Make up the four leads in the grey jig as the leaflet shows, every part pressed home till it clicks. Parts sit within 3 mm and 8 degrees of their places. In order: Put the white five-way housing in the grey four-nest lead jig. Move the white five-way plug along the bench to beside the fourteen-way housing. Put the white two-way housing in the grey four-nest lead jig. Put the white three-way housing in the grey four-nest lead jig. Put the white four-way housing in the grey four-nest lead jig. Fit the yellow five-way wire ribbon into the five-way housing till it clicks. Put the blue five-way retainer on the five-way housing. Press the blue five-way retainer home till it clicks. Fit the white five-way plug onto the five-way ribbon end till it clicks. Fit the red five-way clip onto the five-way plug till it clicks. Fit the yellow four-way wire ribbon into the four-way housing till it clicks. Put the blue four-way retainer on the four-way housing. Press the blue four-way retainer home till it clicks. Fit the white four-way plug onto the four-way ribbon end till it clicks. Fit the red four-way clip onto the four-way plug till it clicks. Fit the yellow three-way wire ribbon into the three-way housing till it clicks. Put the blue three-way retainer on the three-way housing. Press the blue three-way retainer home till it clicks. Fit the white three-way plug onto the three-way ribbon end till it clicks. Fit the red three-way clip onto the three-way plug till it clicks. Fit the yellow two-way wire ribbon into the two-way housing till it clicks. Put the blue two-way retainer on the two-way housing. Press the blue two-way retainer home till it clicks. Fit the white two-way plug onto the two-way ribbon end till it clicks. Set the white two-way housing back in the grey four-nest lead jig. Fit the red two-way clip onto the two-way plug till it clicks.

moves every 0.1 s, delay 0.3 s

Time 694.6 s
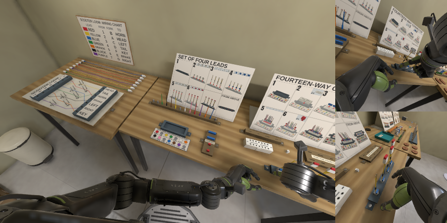C549 R624643287513591539593502464050t515502624i515590625m506543574r490540566l479539559e638570227 L591644283589539477474501403007t515469624i515438626m507456574r490459566l479461560e466624270 E506549

R502506511t500511500i500488500
Rt500509500i500488500
Rt500508500i500488500
Rt500509500i500494500
Rt500503500
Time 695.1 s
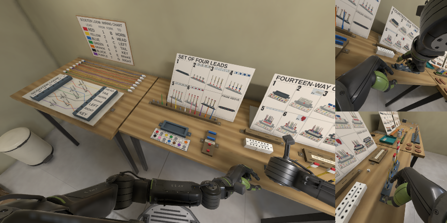C549 R621643295517587546593501464025t515519624i515574626m506543574r490540566l479539559e636579229 L591644283589539477474501403007t515469624i515438626m507456574r490459566l479461560e467624270 E506549

Rt500504499i500493498m500500499r500500499
Rt500504500i500498500m500501500r499500500
Rt501505499i501494499m500500499r500500499
Rt501511497i502490497m500500497r500500497l500500498
Rt499500500i500502500m500500501r500500501l500500501
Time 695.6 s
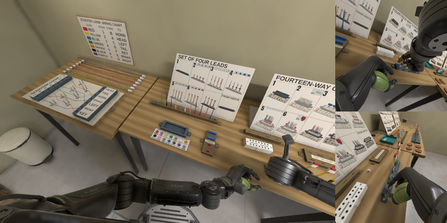C549 R621643295517587546593501464008t515529624i516561625m506543574r490540565l479539559e635579229 L591644283589539477474501403007t515469624i515438626m507456574r490459566l479461560e466624270 E506549

R499499500t499497501l500500501
Rt499495502m500500502r500500502
hold
hold
R501501499
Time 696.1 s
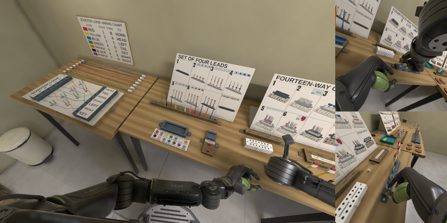C549 R621643295517587546593501464004t515533624i516561625m506544574r490540566l479539560e635579229 L591644283589539477474501403007t515469624i515438626m507456574r490459566l479461560e466624270 E506549

R503503499
R503503498
R501502498
R500503499
R500504499
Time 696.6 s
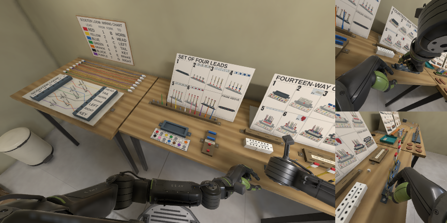C549 R621644295517587546593501464006t515531625i516562625m506544574r490540566l479539560e636578229 L591644283589539477474501403007t515469624i515438626m507456574r490459566l479461560e466624270 E506549

R499507499i499501501
R499508499
R499508499
R500508499i498503501
Ri498504502
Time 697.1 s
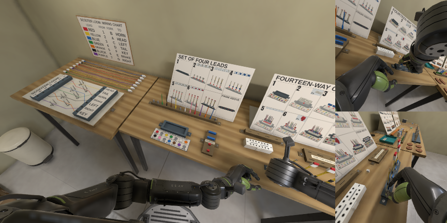C549 R621644295519587546592500461005t515532625i516560625m506544574r490540566l479539560e633577228 L590642283589539475472502404007t515469624i515438626m507456574r490459566l479461560e465622273 E506549

R499507500i498506502
R498504500i498508502
R496500501i498509502
R495496501i498509502
R494493500
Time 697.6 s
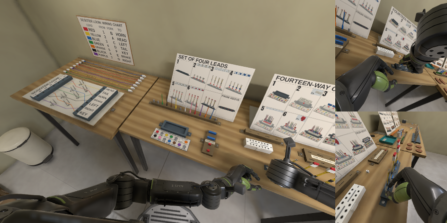C549 R622644295519587546592500461004t515531625i516557625m506543574r490540566l479539560e633577228 L590642283589539475472502404007t515469624i515438626m507456574r490459566l479461560e465623273 E506549

R495494499i499500500
Ri500497499
Ri500496499
Ri500497499
hold
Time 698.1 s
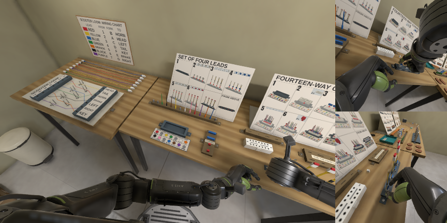C549 R621643294517587546593501464008t515532625i515565627m506544574r490540566l479539560e636578229 L591644283589539477474501403007t515469624i515438626m507456574r490459566l479461560e466624269 E506549

hold
hold
hold
hold
hold
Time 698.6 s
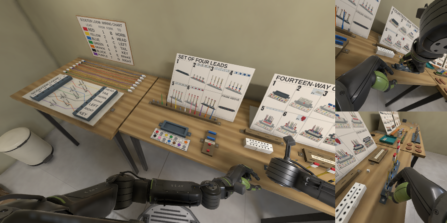C549 R621643294517587546593501464006t515531625i515562626m506544574r490540566l479539560e636578229 L591644283589539477474501403007t515469624i515438626m507456574r490459566l479461560e466624270 E506549

R499495499
R498492499
R498495501
R498501504
R498504504
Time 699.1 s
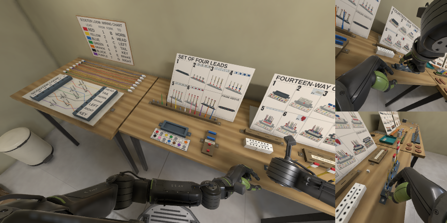C549 R621642294517587546593501464006t515531625i515562626m506544574r490540566l479539560e636577229 L591644283589539477474501403007t515469624i515438626m507456574r490459566l479461560e466624270 E506549

R498505502
R499504501
R500503499
R501503498
R501505498i500501500
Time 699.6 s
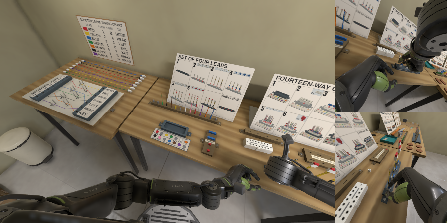C549 R621644296517587546593501464006t515531625i515562626m506544574r490540566l479539560e635580229 L591644283589539477474501403007t515469624i515438626m507456574r490459566l479461560e466624270 E506549

R500508499
R500511499i499504501
R500511499
R501509500i498507502
R501508500i498509503
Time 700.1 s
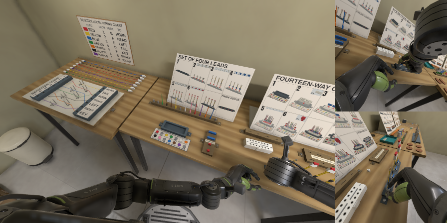C549 R621644295519587546592500461004t515531625i516558624m506543574r490540566l479539560e633578229 L590642283589539475472502404007t515469624i515438626m507456574r490459566l479461560e465623273 E506549

R501507500i498511503
R498503501i497513504
R496497502i497515504
R495494502i497514504
R495493500i498510502
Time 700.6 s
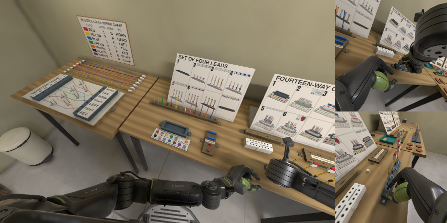C549 R622644295519587546592500462003t515532625i517555623m506543574r490540566l479539560e633578229 L590642283589539475472502404007t515469624i515438626m507456574r490459566l479461560e465623273 E506549

R495494499i500498499
R497496499i501493498
hold
Ri500496499
Ri500498500
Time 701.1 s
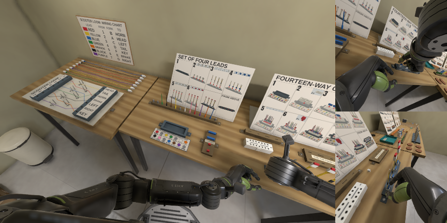C549 R620643295517587546593501464008t515532625i515565626m506544574r490540566l479539560e635579229 L591644283589539477474501403007t515469624i515438626m507456574r490459566l479461560e466624269 E506549

Ri500499500
hold
hold
hold
hold
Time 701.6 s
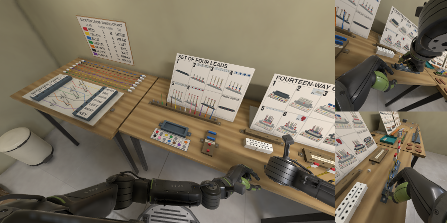C549 R621643295517587546593501464006t515532625i515562626m506543574r490540566l479539560e635579229 L591644283589539477474501403007t515469624i515438626m507456574r490459566l479461560e466624270 E506549

Lt500501500i500498500m499500501
Lt499510502i500487502m499499509
Lt499525502i503472502m498486535
Lt500533500i506467500m498464547
Lt501532497i504472497m499443538
Li506484496m502457515
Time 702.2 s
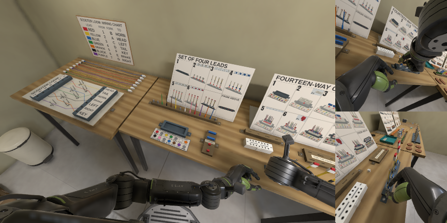C549 R621643295517587546593501464006t515532625i515562626m506543574r490540566l479539560e635579229 L591644283589539477474501403012t515472625i515434626m506456577r490459566l479461560e466624270 E506549

Lm502474501
Lm502489499
hold
Lt500501500m500497500
hold
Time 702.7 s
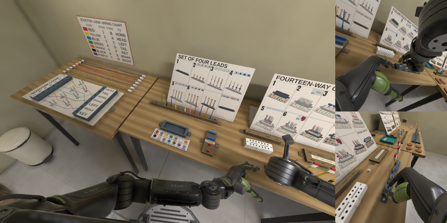C549 R621643295517587546593501464006t515532625i515562626m506543574r490540566l479539560e635579229 L591644283589539477474501403096t515511624i523398626m506400625r490459566l479461560e466624270 E506549

hold
R496492493t500499500i500501500 L494495512t500489502i500509500m500512500
R494485487499499500500 L488491526t500486501
R499476487495496502500 L484488535t500486501i500508499m500512500
R506469493490493503500 L483487537t500492500i500508499m500512500e486485530
R511461504488493504500 L486489531i500510500m500512500e488485526
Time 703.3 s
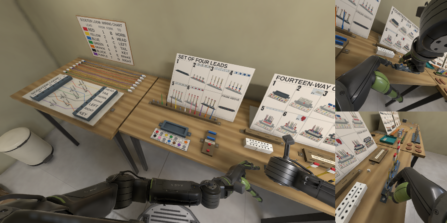C549 R620642294517587546593501464006t515531625i515562626m506543574r490540566l479539560e636578229 L591643285589539477474501403096t515510623i524400626m506397625r490459566l479461560e466623271 E506549

R512456515488495504500 L490493521t500498498i500512500m500512500
R507456526488497504500 L495496510t500491499i500512500m500512500
R500462532490498503500e495523527 Lt500489500i500512500m500512500
R495474528493499502500e495515532 Lt500488500i500512500m500512500
R493485521496500501500e498498527 L499498499t500489500i500513500m500512500
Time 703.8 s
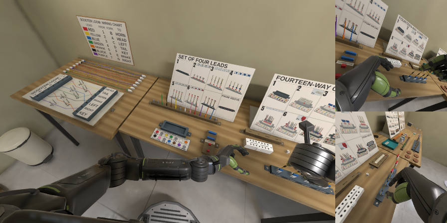C549 R624622295508595530596500474007t515531625i515562626m506544574r490540566l479539560e639564228 L583638302589539477474501403060t515495624i524420626m506419625r490459566l479461560e458616284 E506549

R493489517497500500500e499488524 Lt500490500i500506500m500505500
R494489516497500500500e499485522 Lt500490500i500505500m500506500
R494489517498500501500e498484521 Lt500489500m500503500
R489488524497499501500e495482529 Lt500498499i500504499m500503499
R485486533496499501500e490480539 L499499499t500498500i500501500m500501500
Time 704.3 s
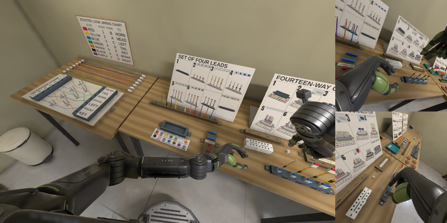C549 R621611307504598519597500475007t515531625i515562626m506544574r490540566l479539560e637564243 L583637302589539477474501403027t515477624i524436626m506435625r490459566l479461560e458616284 E506549

R484488537496500501500e486485541 Lt500497499i500502499m500502499
R486495535496500501500e484488538 Lt501489498i499504499m500505499r500500497l500499498
R494502523497499501500e490490522 Lt500499500i500501500m500501500r500501500l500499500
R505504504498499500500e499492503 Lt500496499i500502499m500502499r500500499l500500499
R508504493499500500500e504494494 Lt499503502i501497501m500497501r500500501l500500501
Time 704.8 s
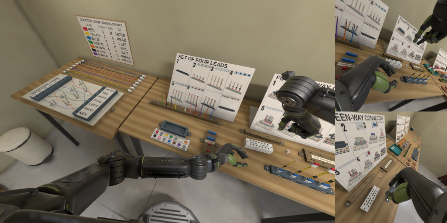C549 R615606323502599511597500476007t515531625i515562626m506544574r490540566l479539560e631556263 L583637302589539477474501403015t516469624i524440625m506440625r490459566l479461560e458616284 E506549

hold
R500499498 Lt499502501i500497501
hold
hold
hold
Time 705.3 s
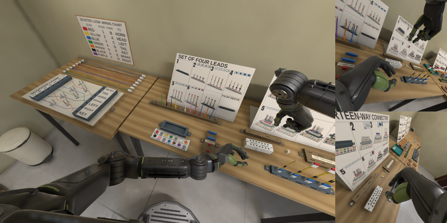C549 R617608325502600508597500476007t515531625i515562626m506544574r490540566l479539560e631553263 L583637302589539477474502403014t515468625i524439625m506439625r490460566l478461559e458616284 E506549

hold
R499499498 B496495500
B490485500
B482474500
B475465499
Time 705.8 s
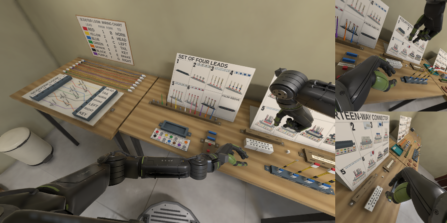C549 R617608326502600508597500476007t515531625i515562626m506544574r490540566l479539560e631553263 L583637302589539477474501403014t515468624i524439625m506439625r490460566l478461559e458616284 E506549

B470458499
B467453499
B465450499
B464449499
B465450499
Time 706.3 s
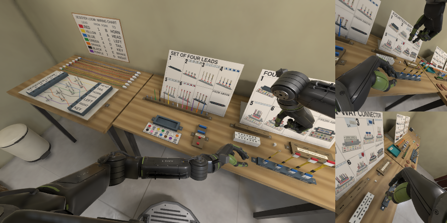C549 R616608326502600508597500475007t515531625i515562626m506544574r490540566l479539560e630553263 L582637302589539476473502404014t515468624i524439625m506439625r490460566l478461559e458616286 E506549

B468454499
B472461499
B478469499
B485478500
B492488500
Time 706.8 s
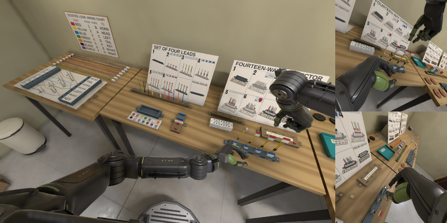C549 R612607326502600508597500475007t515531625i515562626m506544574r490540566l479539560e625551264 L578636303589539476473502404014t515468624i524439625m506439625r490460566l478461559e453615287 E506549

hold
hold
hold
hold
hold
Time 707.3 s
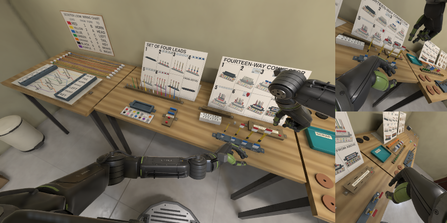C549 R611603329502600508597500476007t515531625i515562626m506544574r490540566l479539560e624548267 L577632306589539476474502404014t515468624i524439625m506439625r490460566l478461559e451611289 E506549

hold
hold
hold
hold
hold
